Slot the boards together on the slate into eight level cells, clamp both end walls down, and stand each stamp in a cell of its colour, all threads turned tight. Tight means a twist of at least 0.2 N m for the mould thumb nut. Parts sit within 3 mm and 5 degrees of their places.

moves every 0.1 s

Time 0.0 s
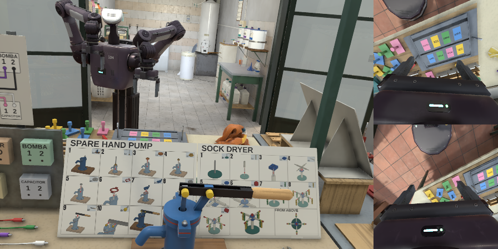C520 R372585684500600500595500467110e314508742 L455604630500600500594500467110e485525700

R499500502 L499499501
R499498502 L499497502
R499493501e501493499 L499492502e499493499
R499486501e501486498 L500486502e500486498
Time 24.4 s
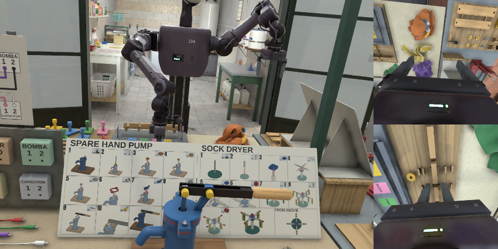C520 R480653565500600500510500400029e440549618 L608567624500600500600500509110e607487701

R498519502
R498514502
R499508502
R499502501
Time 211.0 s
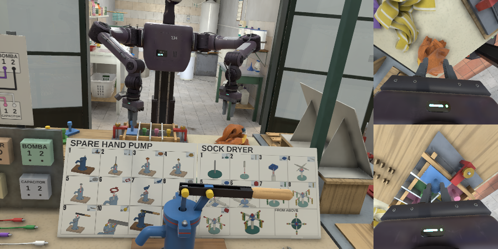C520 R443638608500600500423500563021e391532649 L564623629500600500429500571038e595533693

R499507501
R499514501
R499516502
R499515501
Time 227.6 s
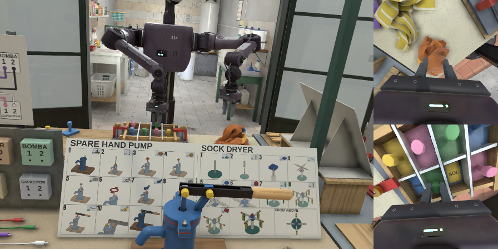C520 R471647634500600500401500516021e409538645 L564623629500600500429500571038e595533693

hold
R499500501500500500500
hold
hold
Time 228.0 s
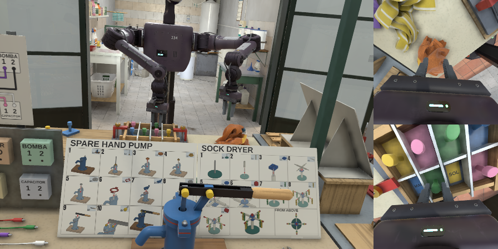C520 R471648634499600499401500516036e409538644 L564623629500600500429500571038e595533693

hold
R498497501
R499486501
R497473501
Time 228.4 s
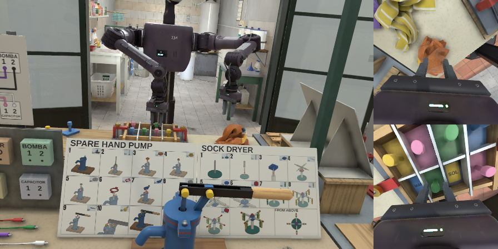C520 R471645634500600499401500516037e409537645 L564623629500600500429500571038e595533693

R484466500500502500500e481477504
R467468498500505500500e469479507
R453482496500507500500e456486511
R444496495500508500500
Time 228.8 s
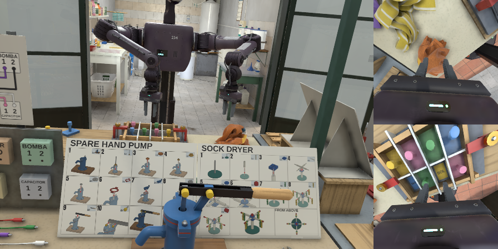C520 R459633633500600499403500523037e395529649 L564623629500600500429500571038e595533693

R440503495501509500500
R441503495501509500500
R441503496500509500500
R442503496500508500500
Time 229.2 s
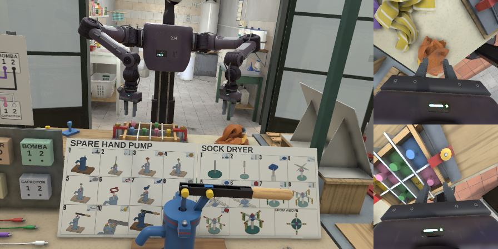C520 R432635631500600500407500536037e373530660 L564623629500600500429500571038e595533693

R442503495500508500500e462510529
R441503495500509501500e464512531
R441503495500509501500e468514532
R442503495500509500500
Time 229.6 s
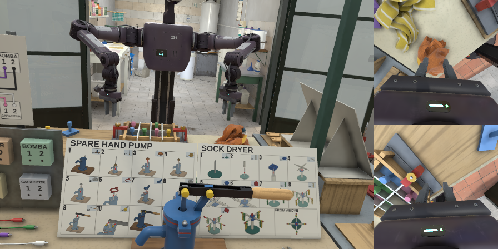C520 R407636630500600500412500548037e357535675 L564623629500600500429500571038e595532693

R442503495500509500500
R442502495500508501500
R442502495500508501500
R443502495499509500500
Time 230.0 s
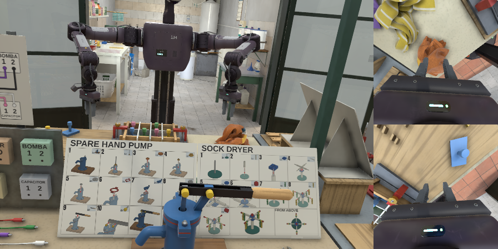C520 R380638628500600500419500559037e349538688 L564623629500600500429500571038e595532693

R444503496499509500500
R447505496500509500500
R462509497500506501500
R479512498500503501500
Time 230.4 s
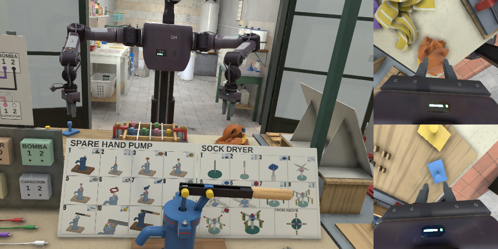C520 R358641627500600500427500568037e347540694 L564623629500600500429500571038e595532693

R492508499
R499502501
R501499502
hold
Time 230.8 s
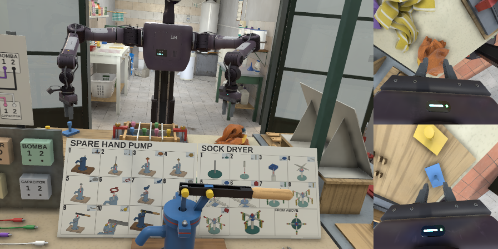C520 R356643627500600500428500569037e347540693 L564623629500600500429500571038e595532693

hold
hold
R502499501
hold
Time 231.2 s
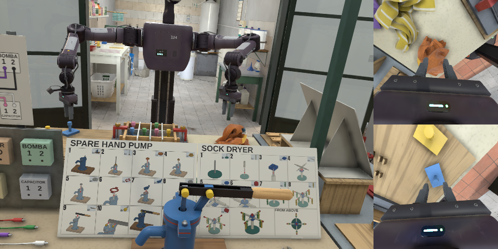C520 R356643627500600500428500569037e347540693 L564623629500600500429500571038e595532693

R502499501
hold
hold
hold
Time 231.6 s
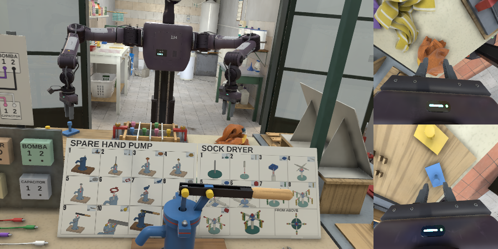C520 R357643627500600500428500569037e347540693 L564623629500600500429500571038e595532693

R500510502
R500521502
R500524502
R500520501499500500464
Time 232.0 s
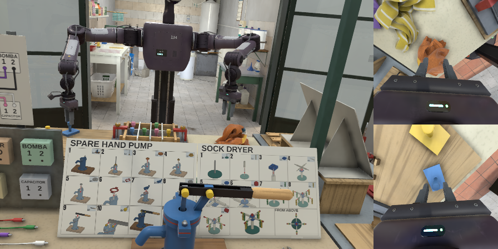C520 R356652627500600500428500569037e348541690 L564623629500600500429500571038e595532693

R500511501
hold
R501499502500500500500
hold
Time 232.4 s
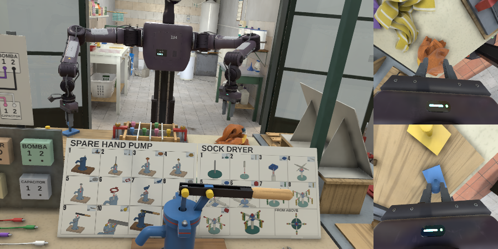C520 R356654627500600500428500569021e349542689 L564623629500600500429500571038e595532693

hold
R500496501
R500483501
R501468500
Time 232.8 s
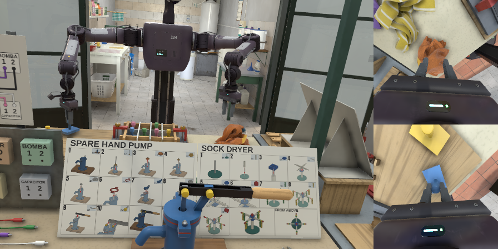C520 R356649627500600500428500569021e348542691 L564623629500600500429500571038e595532693

R501452501
R502441502
R511442503500499500500
R524450504501497500500
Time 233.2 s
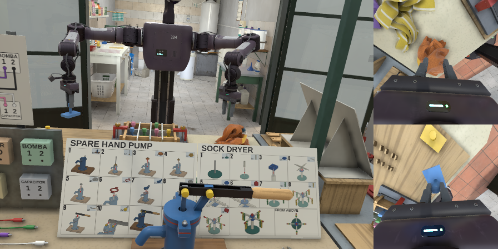C520 R359625628500600499427501568021e345539698 L564623629500600500429500571038e595532693

R542471505501494500500
R557490506501492500500
R563500507500492500500
R564501507500492500500
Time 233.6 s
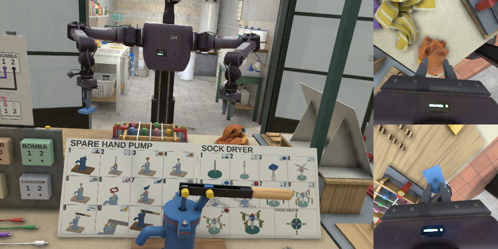C520 R384621629499600500420500560021e347537693 L564623629500600500429500571038e594532693

R564501508500491499500e516490469
R563501509500491499500e523483464
R562500508500492500500e526485462
R563501508500492500500e532487460
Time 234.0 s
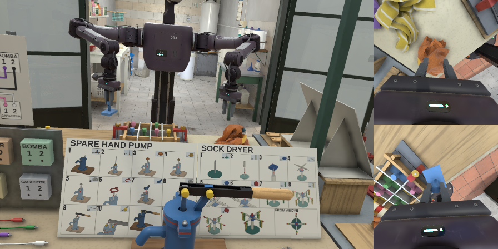C520 R412622631499600500413500549021e356532677 L564623629500600500429500571038e595533693

R563502508500492499500e539485460
R562501507500492499500e543487462
R562500507500492500500e546492464
R562501508500491500500e550498467
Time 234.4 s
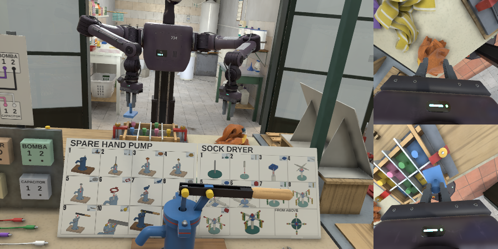C520 R440623632499600500407499537021e374527660 L564623629500600500429500571038e595533693

R562501508500491499500e552501472
R561501507500492499500e556503476
R561501507500492500500e558503480
R561502508500492500500e560502486
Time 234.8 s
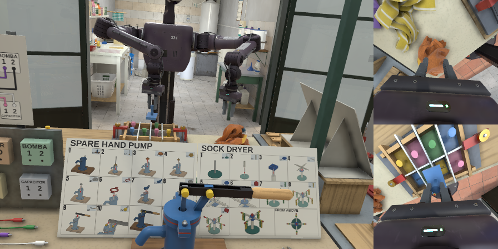C520 R468624634499600500403499525021e397527648 L564623629500600500429500571038e595532693

R558509508499492499500
R550516506499493499500
R530522504500496499500
R510524502
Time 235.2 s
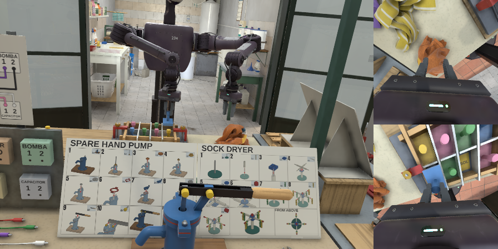C520 R487632636500600500401499517021e418532645 L565623629500600500429500571038e595533693

R499516501
hold
hold
hold
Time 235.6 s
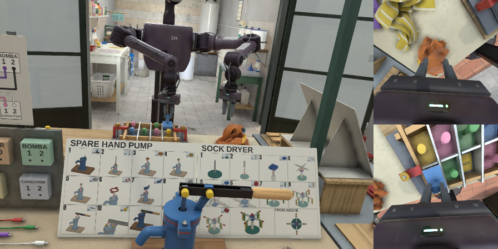C520 R486635635500600500401500517021e419534644 L564623629500600500429500571038e595533693

hold
hold
R497499500
hold
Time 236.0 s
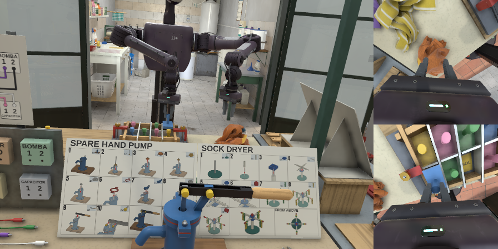C520 R486634635500600500401500517021e419534644 L564623629500600500429500571038e595533693

hold
hold
hold
R500501501499500500500
R500503501499500501500
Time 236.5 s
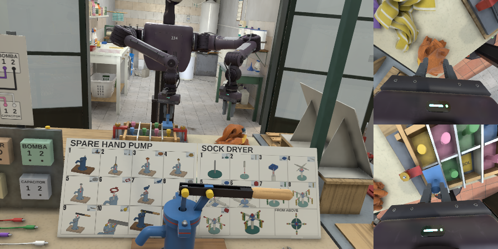C520 R486635635500600500401500517021e419534644 L564623629500600500429500571038e595533693

R500504502
R500504502
R500505501
R499506501
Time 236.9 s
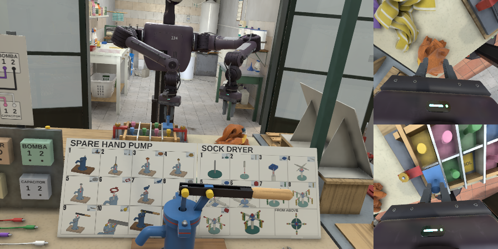C520 R486637635499600499401499517021e421536644 L564623629500600500429500571038e595533693

hold
hold
R499499501
hold
R499501501
